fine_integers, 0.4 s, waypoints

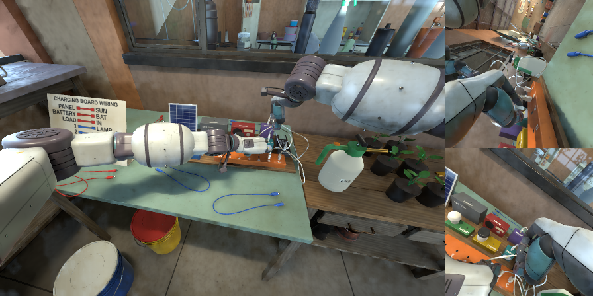R 805 -121 212, 0 0 -100, 100 0 0, 0, tips 24 46 133, 29 63 135, 9 56 79. L 790 -81 87, 64 -30 -71, 2 92 -38, 0, tips 16 -43 153, 25 -70 155, 9 -56 78. Base. Camera 232 12 577, 75 10 -66, 14 -99 0
80471,-12055,21208,-22212,-22193,46,0,2406,4647,13305,2858,6334,13466,894,5577,7938,79011,-8086,8708,-1549,24076,-4873,0,1632,-4296,15259,2506,-7012,15503,915,-5611,7821,0,0,0

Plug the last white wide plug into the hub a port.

80426,-12018,21182,-22211,-22193,47,79,2479,5041,13107,2903,6066,13275,896,5579,7928,78992,-8080,8667,-1564,24112,-4858,1248,1987,-3410,15322,2298,-8106,15501,865,-5446,8808,53,58,6
